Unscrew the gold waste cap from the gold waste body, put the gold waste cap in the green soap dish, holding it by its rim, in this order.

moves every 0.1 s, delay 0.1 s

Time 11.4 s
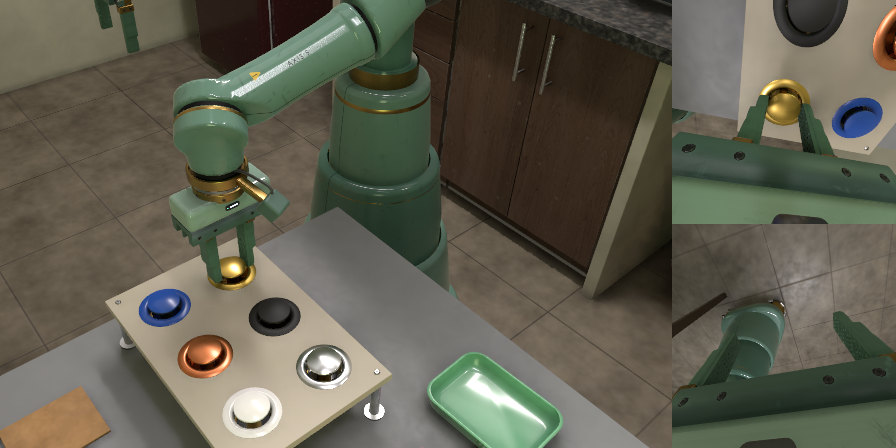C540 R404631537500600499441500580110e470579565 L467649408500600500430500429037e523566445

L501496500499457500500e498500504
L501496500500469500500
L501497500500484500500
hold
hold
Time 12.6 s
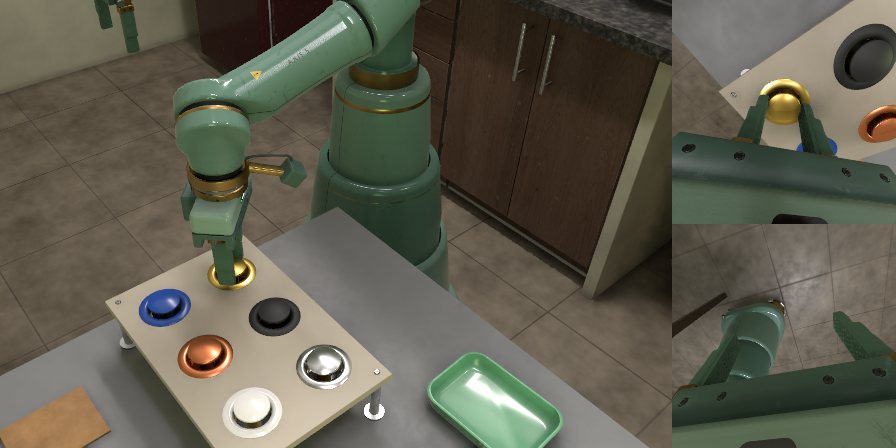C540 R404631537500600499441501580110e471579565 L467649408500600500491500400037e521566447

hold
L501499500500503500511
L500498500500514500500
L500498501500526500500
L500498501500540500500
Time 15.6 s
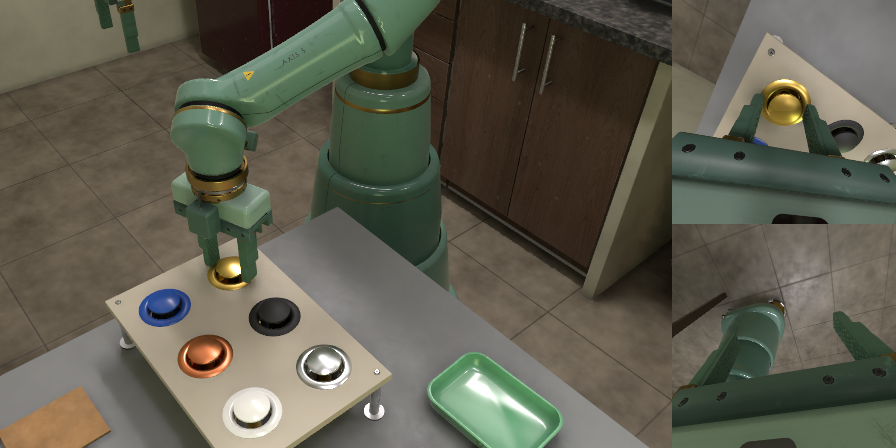C540 R404631537500600499441501580110e471579565 L467649408500600499581500442048e525559434

L501500500500545500500
L501500500500534500500
L500500500500518500500
hold
hold
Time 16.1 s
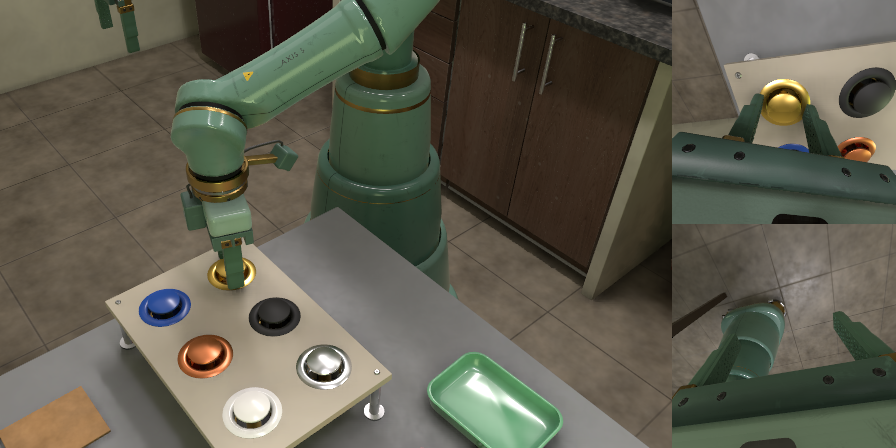C540 R404631537500600499441501580110e471579565 L467649408500600499532499405048e525558433

L500499500500500500500
hold
L500499500500500500485
L500500500500499500500
L501500500500496500500
L501500500500486500500
L501500500500474500500
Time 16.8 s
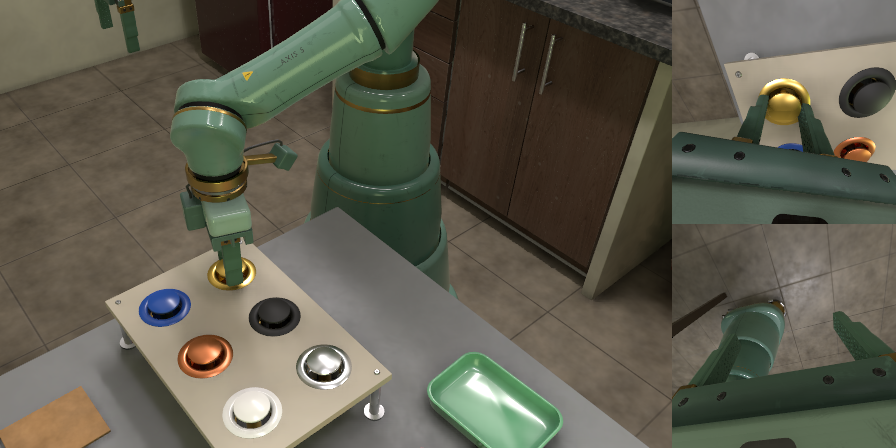C540 R404631537500600499441501580110e471579565 L467649408500600500534500406037e525558433

L501500500500461500495
L501500500500450500500e501500500
L501500500499446500500
L501500500499445500500
L501500500500445500500
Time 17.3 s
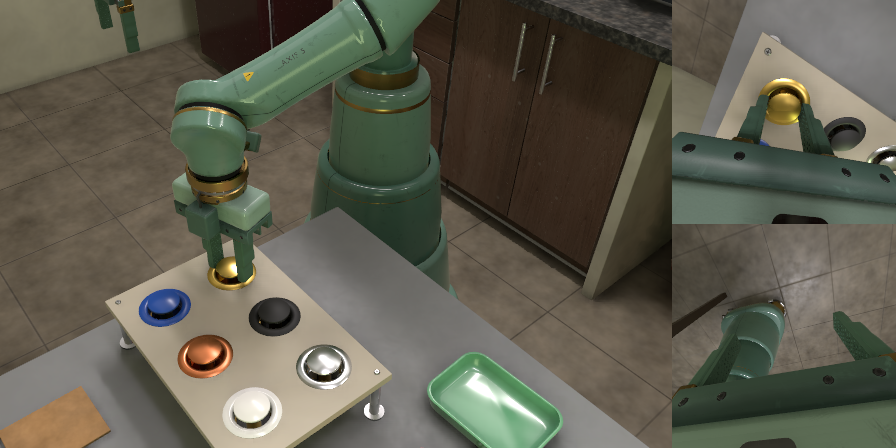C540 R404631537500600499441501580110e471579565 L467649408500600500590500456037e525559433

L501500500500445500500
L501500500499445500500
L501500500499445500500
L501500500500444501500
L500500500500445501500
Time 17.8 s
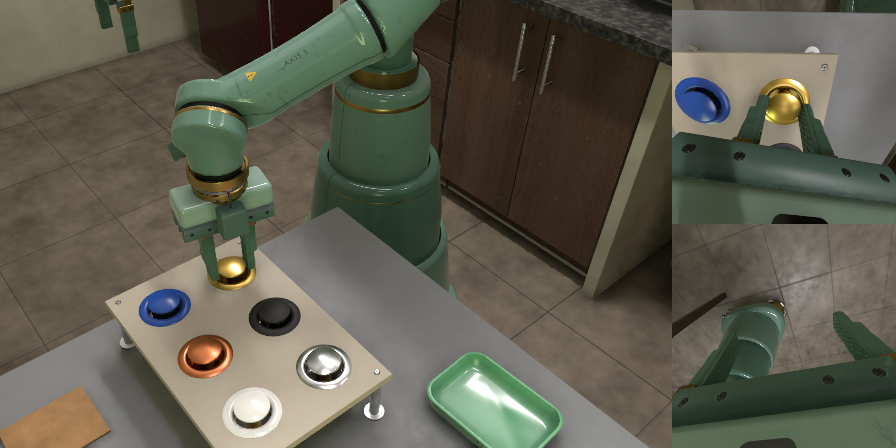C540 R404631537500600499441501580110e471579565 L467649408500600499584500554037e525561435

L500500500499446500500
L500500500499445500500
L500500500499445501500
L500500500499445501500
L500499500500445500500e500501503
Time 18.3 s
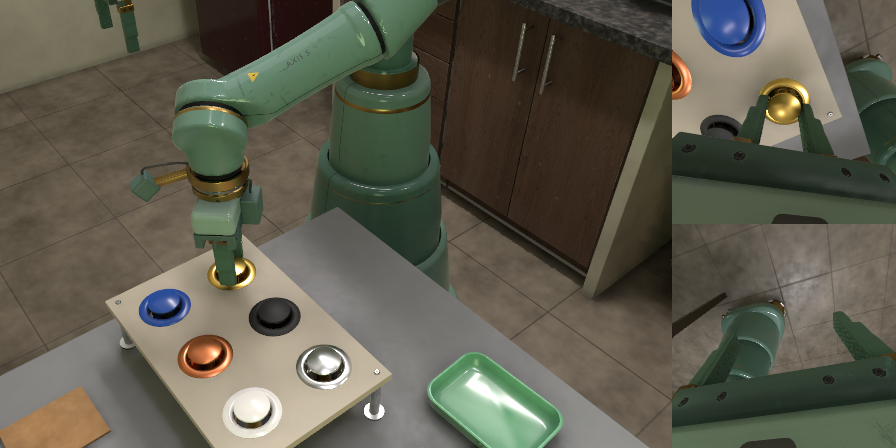C540 R404631537500600499441501580110e471579565 L467649408500600500495500600037e525563438

L500499500500445500500
L500499500499445500500
L500499500499446500500
L500499500499445500500
L500499500499445500500
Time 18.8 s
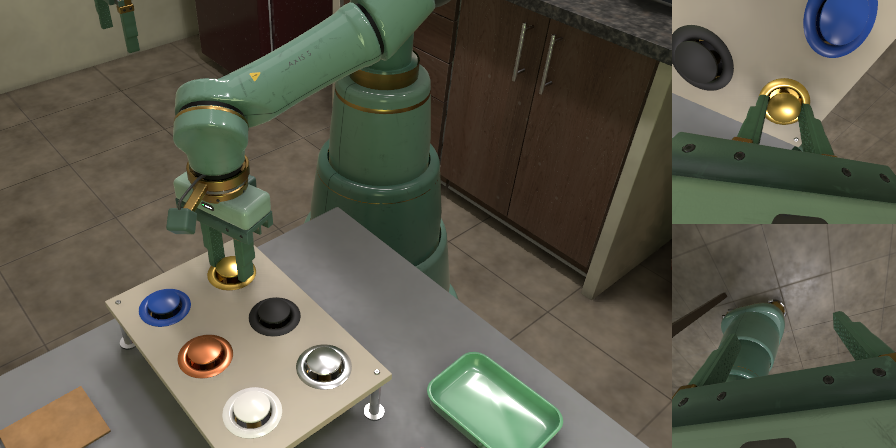C540 R404631537500600499441501580110e471579565 L467649408500600500412500547037e525564440

L500499500500445500500
L500498500500445501500
L500498500499445500500e499502505
L500497500499445500500
L500497500499445501500
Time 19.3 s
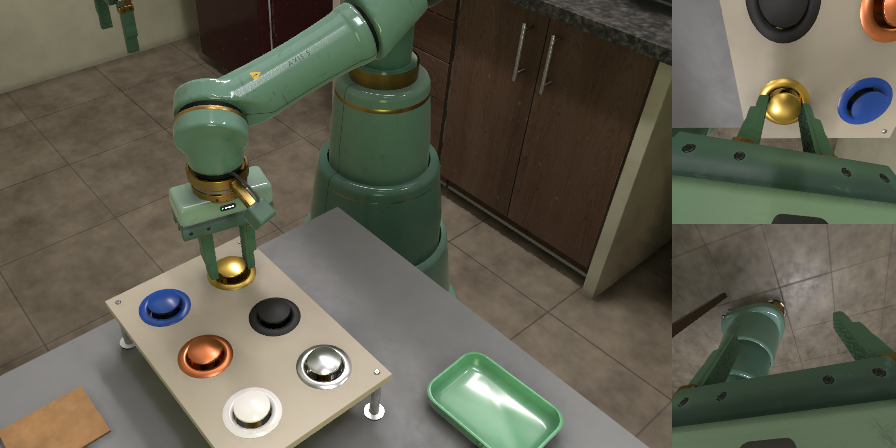C540 R404631537500600499441501580110e471579565 L467649408500600500415500448037e523566444

L500497500500446501500
L500497500500455501500
L500497500499466500500
L500497500499481500500
L500497500500494500500
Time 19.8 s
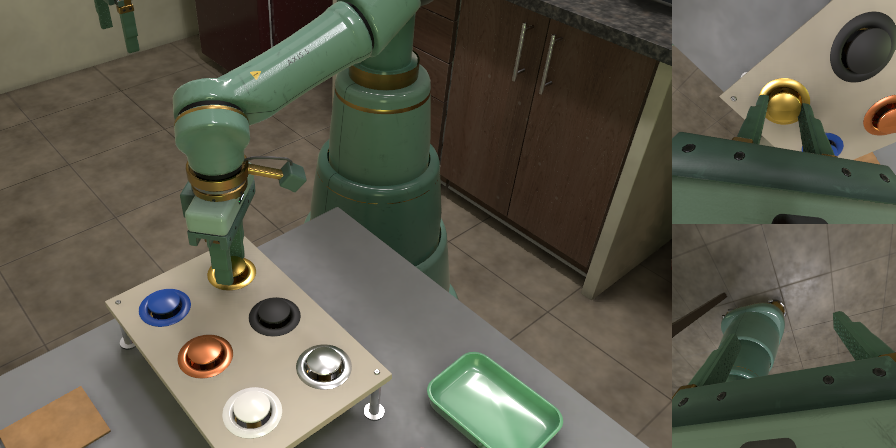C540 R404631537500600499441500580110e471579565 L467649408500600500487500401037e521567448

hold
hold
L501499501
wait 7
L500499500500502500511
L500498500500513500500
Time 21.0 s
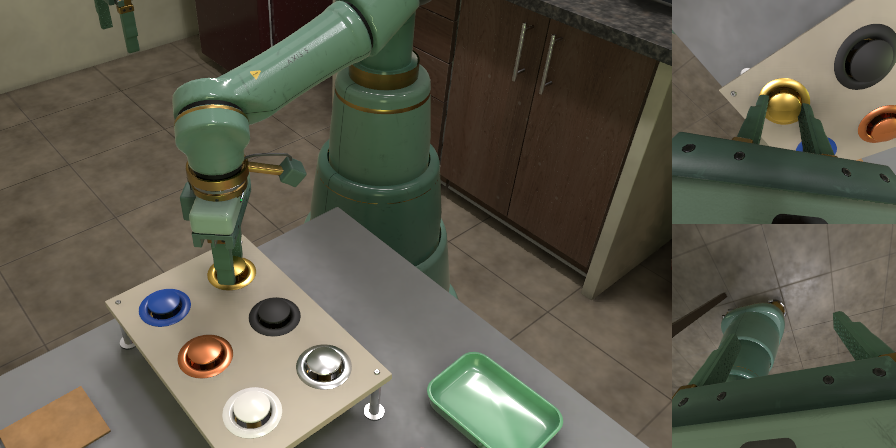C540 R404631537500600499441501580110e471579565 L467649408500600500492500400037e521567448

L500497500500526500500
L501498500500540500500
L501500500500550500500
L500500500500554499500
L500500500501555499500
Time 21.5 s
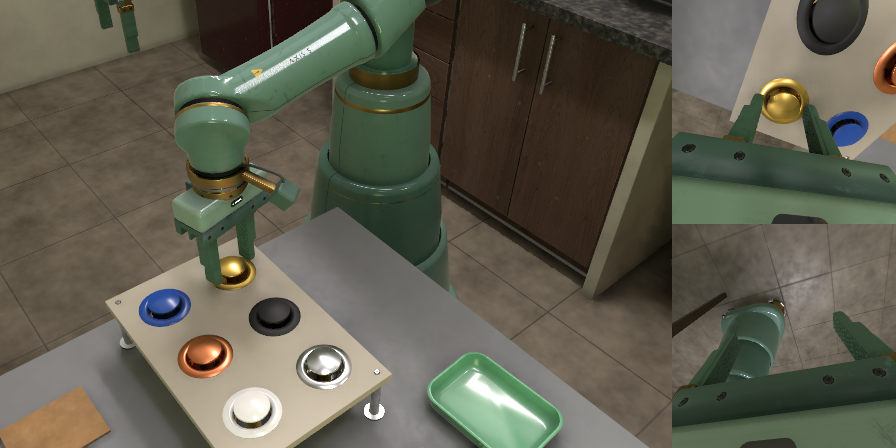C540 R404631537500600499441501580110e471579565 L467648408500600499432499427048e523567446

L500500500501555500500
L500500500500555500500
L500500500500555500500
L500499500501555500500
L500499501501555500500e503496490
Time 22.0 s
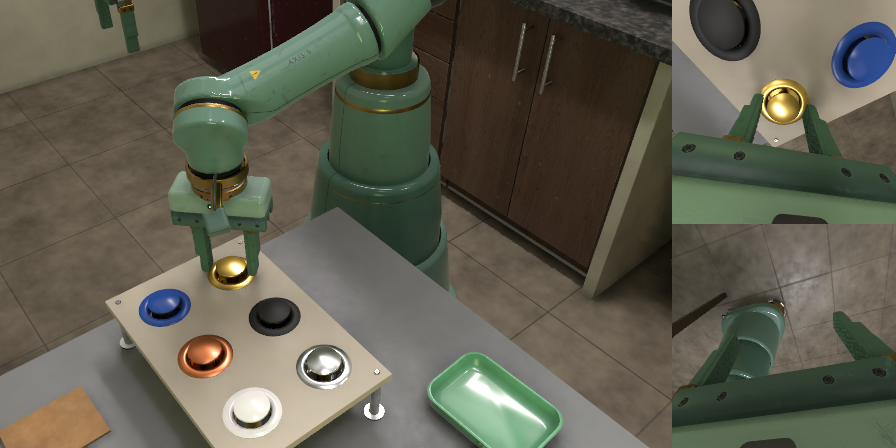C540 R404631537500600499441501580110e471579565 L467648408500600499402500522048e524565442

L501500500500555500500
L501500500500556500500
L500500500500555499500
L500500500501554499500
L500500500501554500500
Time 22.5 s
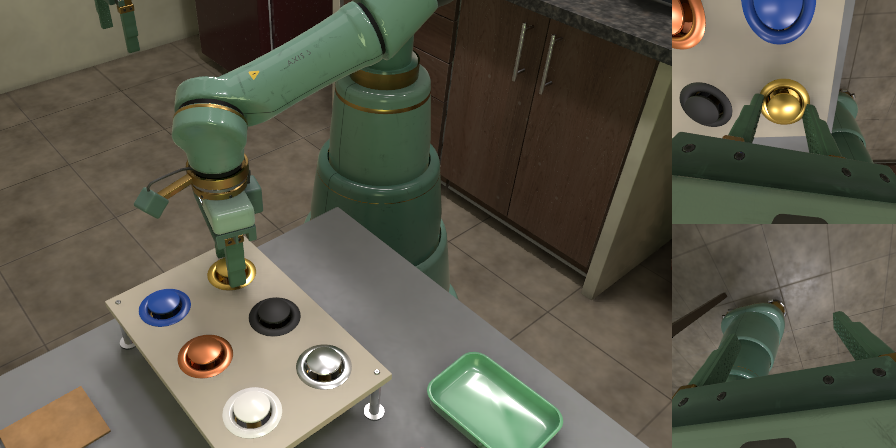C540 R404631537500600499441501580110e471579565 L467649408500600499470501595048e525563439

L500500500500555500500
L501500500500555500500
L500499500500555500500
L500500501500555500500
L500500500500554499500
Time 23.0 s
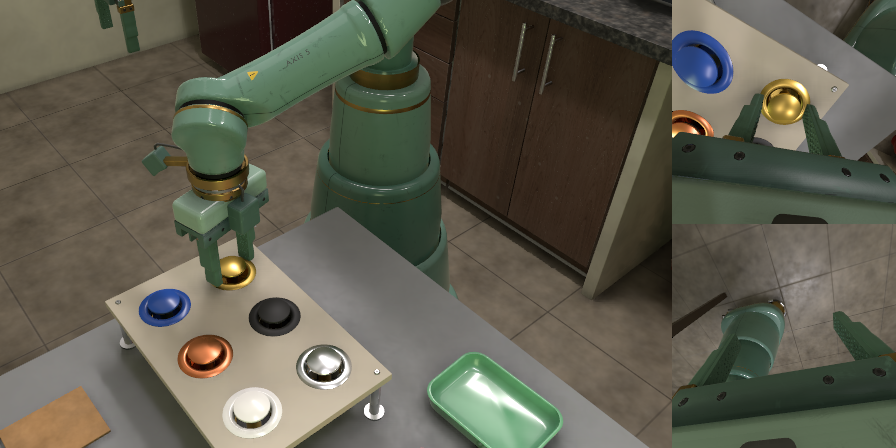C540 R404631537500600499441501580110e471579565 L467649408500600499567501575048e526562436

L501500500501555499500
L500500500501555500500
L500500500500555500500
L500499501500556500500
L500499501501555500500
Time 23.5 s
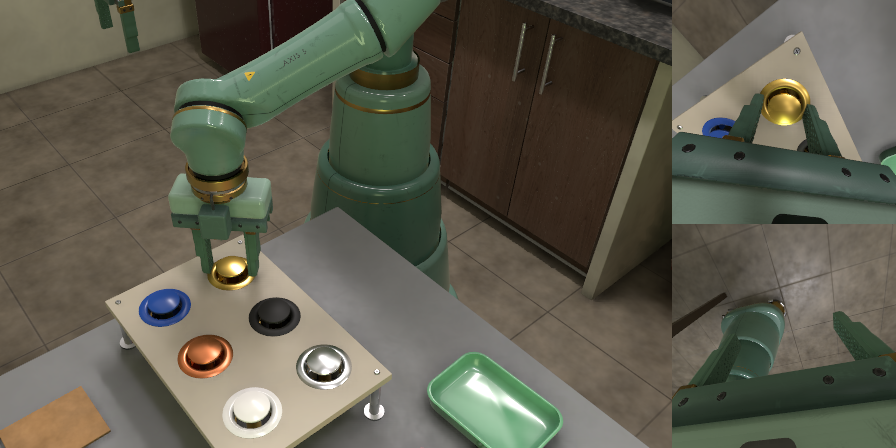C540 R404631537500600499441501580110e471579565 L467649408500600499598500480048e525560434

L501500500501554500500
L501500499500553500500
L500500500500545500500
L500500501500534500500
L500500500500519500500
